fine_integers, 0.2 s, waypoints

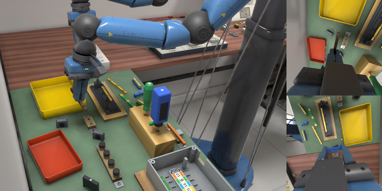R 586 -129 185, -4 25 -97, 99 14 0, 45. L 651 137 140, 16 3 -99, -97 -20 -16, 7. Base. Camera 738 907 684, -30 -76 -57, -95 31 8
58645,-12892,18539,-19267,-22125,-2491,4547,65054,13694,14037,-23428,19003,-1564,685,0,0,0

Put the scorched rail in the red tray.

58654,-12884,18535,-19265,-22124,-2482,3563,68026,17935,15680,-23267,18454,-1946,5,-16,-3,-1
